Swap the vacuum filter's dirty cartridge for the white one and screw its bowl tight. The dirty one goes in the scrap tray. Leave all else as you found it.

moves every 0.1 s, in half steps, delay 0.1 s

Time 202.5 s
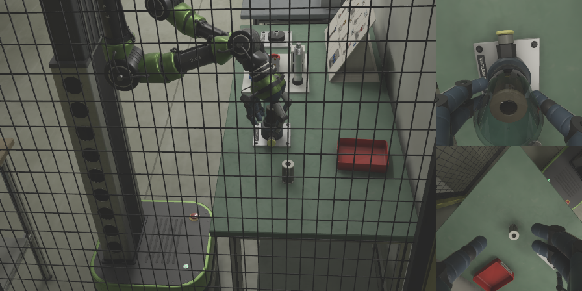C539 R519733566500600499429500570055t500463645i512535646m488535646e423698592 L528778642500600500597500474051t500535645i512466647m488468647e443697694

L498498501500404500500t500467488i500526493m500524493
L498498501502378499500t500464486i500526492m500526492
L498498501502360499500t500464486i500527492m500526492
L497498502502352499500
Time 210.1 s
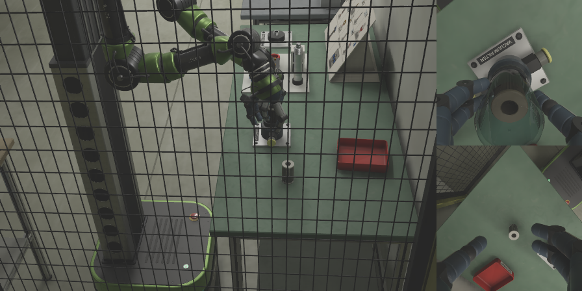C539 R519733566500600499429500570055t500463645i512535646m488535646e423698592 L528778643500600500565500576052t500537646i512468647m488467647e454693683

L498498501500376500500t500462485i500526492m500527491
L497498499500358500500t500464486i500526492m500526492
L497496499501352502500i500527492m500527492
L497496499501348502500
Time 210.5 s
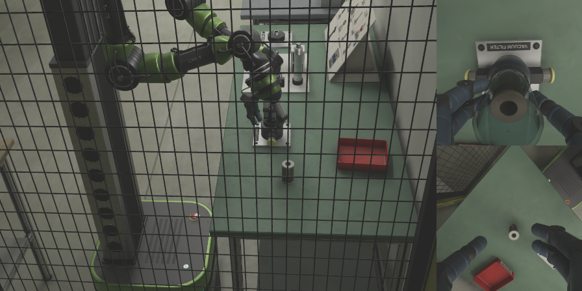C539 R519733566500600499429500570055t500463645i512535646m488535646e423698592 L528778643501600499512501599047t500533644i512469646m488469646e463689676

L497496499501348502500
L497496499501348502500
L498496501501348502500
L498496501499346503500
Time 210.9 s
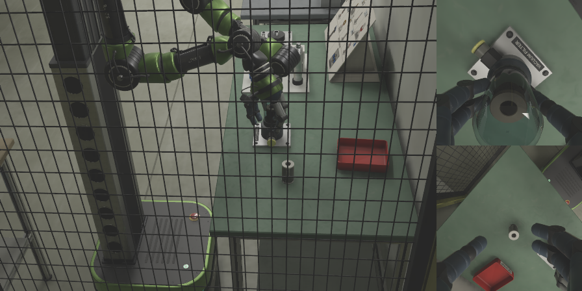C539 R519733566500600499429500570055t500463645i512535646m488535646e423698592 L528778643501600500436501576047t500533644i512469646m488469646e474683673

L500496500499346503500
L500496500498346501500
L500496500498346501500
L498496501498346501500
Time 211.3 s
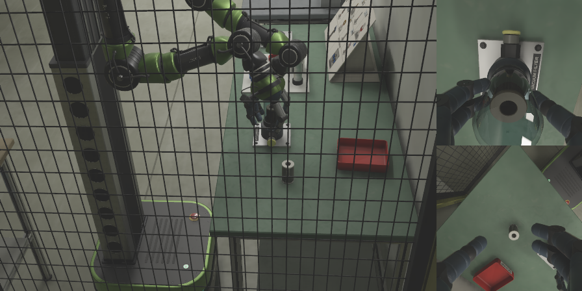C539 R519733566500600500429500570055t500463645i512535646m488535646e423698592 L528778643501600501400501504047t500533644i512469646m488469646e476683678

L498496501498346501500
L498496501497348499500
L498496501497348499500
L499496503497346499500
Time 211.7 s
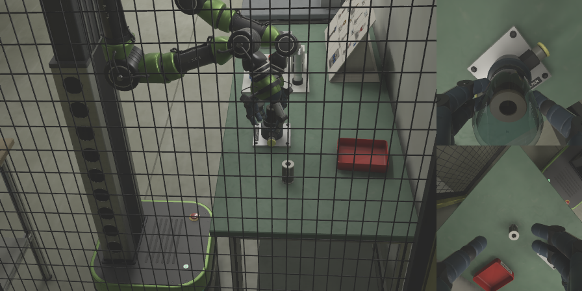C539 R519733565500600500429500570055t500463645i512535646m488535646e423698592 L528778643500600502429502429047t500533644i512469646m488469646e466690687

L499498503497346499500
L497498502496346498500
L497498502498348497500
L497498502498362497500
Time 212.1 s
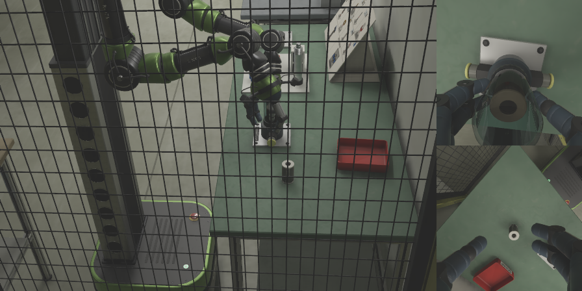C539 R519733565500600500429500570055t500463645i512535646m488535646e423698592 L528778643499600502504502400047t500533644i512469646m488469646e452695693

L497498502498384497500
L497496502498422497500
hold
hold
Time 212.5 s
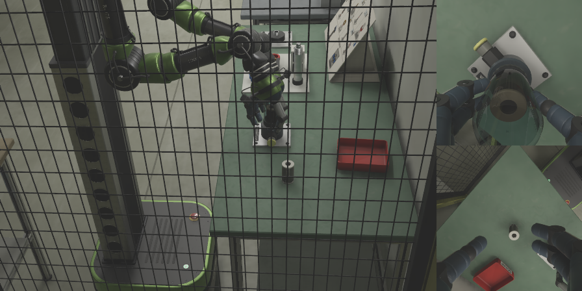C539 R519733565500600500429500570055t500463645i512535646m488535646e423698592 L528778643498600501565501424047t500533644i512469646m488469646e444697695

L497498502
hold
hold
Lt500473492i500521495m500520495
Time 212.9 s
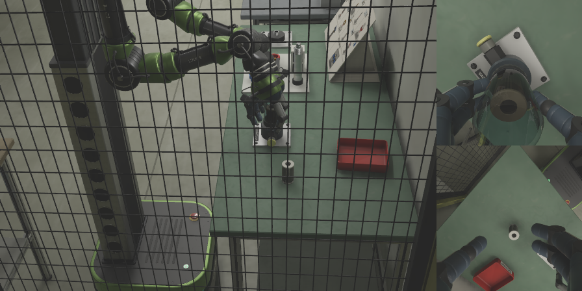C539 R519733566500600499429500570055t500463645i512535646m488535646e423698592 L528778643499600500571501429047t500533644i512469646m488469646e443697695

Lt500491498i500507499m500507499
Lt500501500i500499500m500499500
L497498502499506498500t500502500i500498500m500498500
L498498501499528498500t500502500i500497500m500497500
L498498501499558498500t500501500i500497500m500497500
L498498501500592500500t500501500i500498500
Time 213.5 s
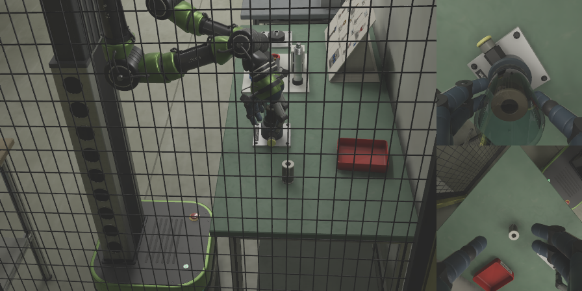C539 R519733566500600499429500570055t500463645i512535646m488535646e423698592 L527778643499600500568501427053t500537645i512466646m488467646e443697695

L500498500500616500500
L500498500498630501500
L502498499497638499500
L502496499497640499500
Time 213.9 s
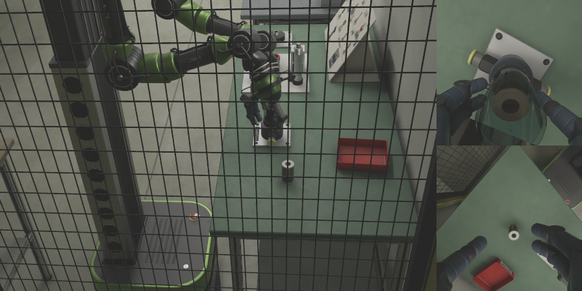C539 R519733566500600499429500570055t500463645i512535646m488535646e423698592 L527778643499600502519502402056t500538645i512465646m488465646e449696694

L500496500497642499500t500499500i500499500m500498500
L499496498498640501500
L497496499499640503500
L499496498499640503500i500499500
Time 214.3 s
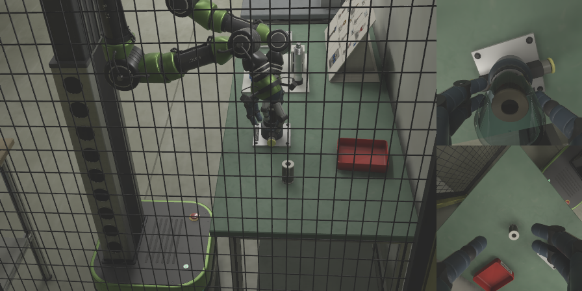C539 R519733566500600499429500570055t500463645i512535646m488535646e423698592 L528778643501600501446501416056t500538645i512464646m488464646e461692689

L497496499501640502500
L498496501501640502500
L497496499501640502500t500500501
L498496501502640503500
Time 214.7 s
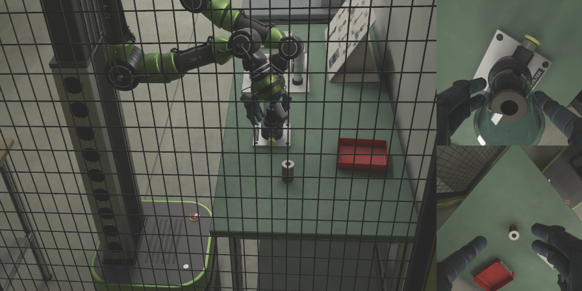C539 R519733566500600499429500570055t500463645i512535646m488535646e423698592 L528778643501600500403501477057t500537645i512464646m488463646e473686682

L496496501503640501500
L496496501503640501500
L496496501503640501500
L497496502503640501500
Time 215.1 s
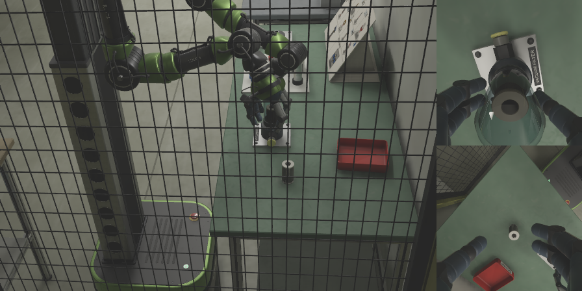C539 R519733565500600499429500570055t500463645i512535646m488535646e423698592 L528778643501600499414501551057t500538646i512464646m488463646e477682674

L497498502503640501500
L497498502502640499500
L497498502502640499500
L497498502502642499500
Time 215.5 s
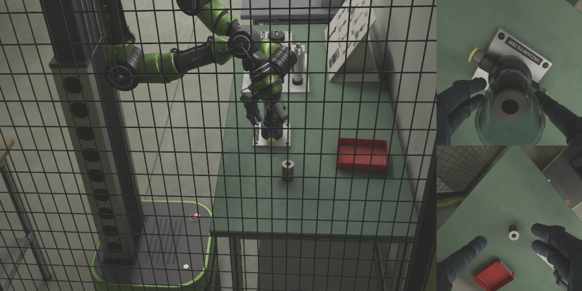C539 R519733565500600500429500570055t500463645i512535646m488535646e423698592 L528777642500600499473501596057t500538646i512464646m488463646e469685673

L497498502502638499500
L497498502502626499500
L498496504502606499500
L498498504501572497500
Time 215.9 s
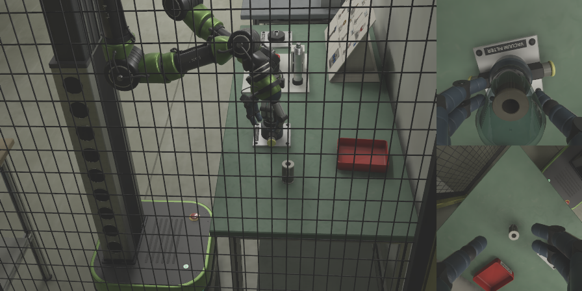C539 R519733566500600500429500570055t500463645i512535646m488535646e423698592 L528777642499600499546501589057t500538646i512464646m488463646e458692679

hold
hold
hold
L498498501500502500500
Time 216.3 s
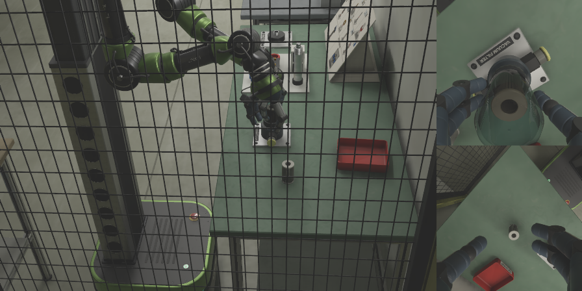C539 R519733566500600499429500570055t500463645i512535646m488535646e423698592 L528777643500600500571500571057t500538646i512464646m488463646e453694684

hold
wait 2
L497500499t500496500i500504500m500504500
L497500499500498500500t500495500i500505500m500505500
Lt500495500
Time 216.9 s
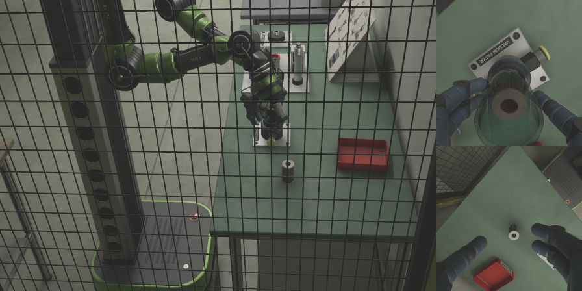C539 R519733566500600499429500570055t500463645i512535646m488535646e423698592 L528777643500600500571500570056t500537646i512464646m488464646e452694684

L497498499500494500500t500500499i500505500m500505500
L497498499500470500500i500499500m500505500
L497498499500442500500t500493499i500504500
L498498501500408500500t500477495i500514497m500513497
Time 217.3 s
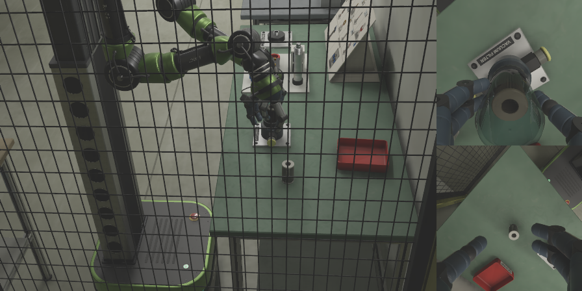C539 R519733566500600499429500570055t500463645i512535646m488535646e423698592 L527777643500600500568500573052t500537645i512468646m488468647e453694683

L498498501500384500500t500465488i500524493m500522493
L498498501500370500500t500463486i500526492m500525492
L498498501500362500500t500463486i500527492m500526492
L497496499501360502500
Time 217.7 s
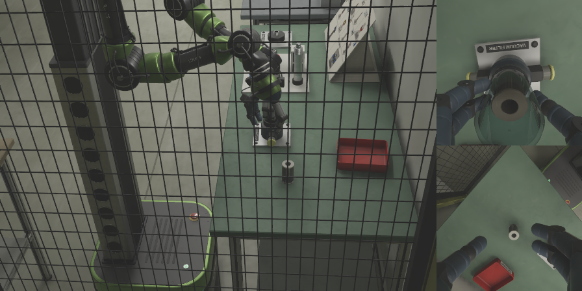C539 R519733566500600499429500570055t500463645i512535646m488535646e423698592 L528777643500600499519501598047t500534645i512469646m488470646e462689677

L497496499501360502500
L497496499501360502500
L497498499501360502500
L497496499499358503500
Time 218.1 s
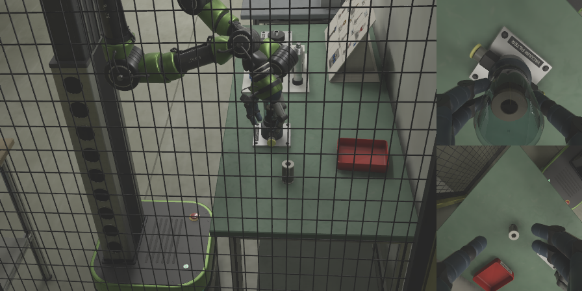C539 R519733566500600499429500570055t500463645i512535646m488535646e423698592 L528777643501600500447501585047t500534645i512469646m488470646e473683673

L497496499499358503500
L497498499498358501500
L497498499498360501500
L497498499498360501500
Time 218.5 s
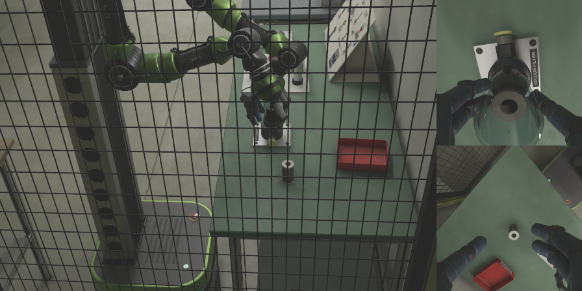C539 R519733566500600499429500570055t500463645i512535646m488535646e423698592 L528777643501600501403501524047t500534645i512469646m488470646e477682676

L497498499498360501500
L497498499498358501500
L498498501498358501500
L498498501498358501500
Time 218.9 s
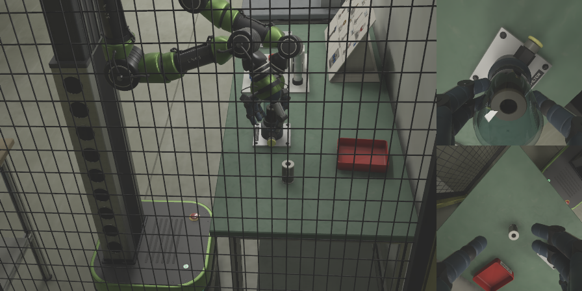C539 R519733566500600499429500570055t500463645i512535646m488535646e423698592 L528777643501600501413501450047t500533645i512469646m488469646e470688684

L498498501497360499500
L498498501497360499500
L498498501497360499500
L498498501497360499500
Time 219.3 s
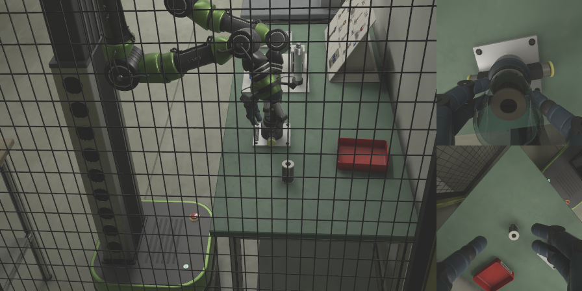C539 R519733565500600500429500570055t500463645i512535646m488535646e423698592 L528777643500600502473501404047t500533645i512469646m488470646e457694691

L497498499499362498500
L497498499498376497500
L497498499498394497500
L497498499498430497500t500465487i500528491m500527491
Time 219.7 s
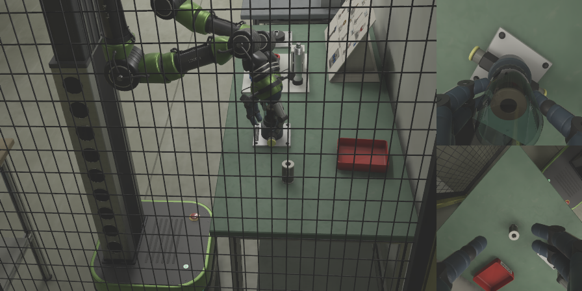C539 R519733565500600500429500570055t500463645i512535646m488535646e423698592 L528777643499600501546502411047t500533645i512469646m488469646e446697695

hold
L497498499499484498500
hold
hold
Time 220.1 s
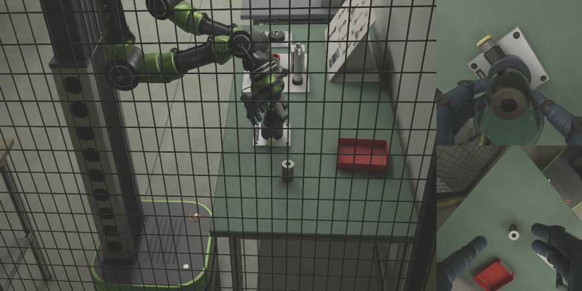C539 R519733566500600499429500570055t500463645i512535646m488535646e423698592 L528777643499600500570500429047t500533645i512469646m488470646e443697695

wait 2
Lt500473492i500522494m500521494
L498498501500502500500t500491499i500508499m500507499
Lt500501500i500499500m500499500
L498498501499506498500t500502500i500498500m500498500
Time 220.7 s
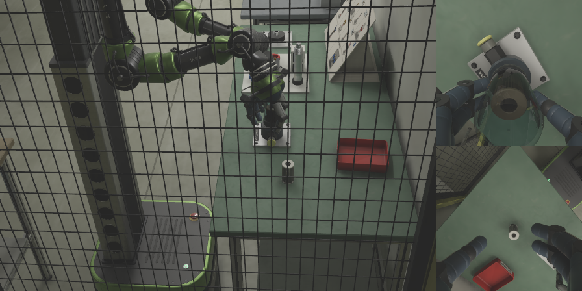C539 R519733566500600499429500570055t500463645i512535646m488535646e423698592 L528777643499600500571501430049t500534645i512468646m488469647e443697695

L497498499499530498500t500503500i500497500m500497500
L498500501500558500500
L498500501500592500500t500502500i500498500m500498500
L498498501500618500500t500500499i500498500m500497500
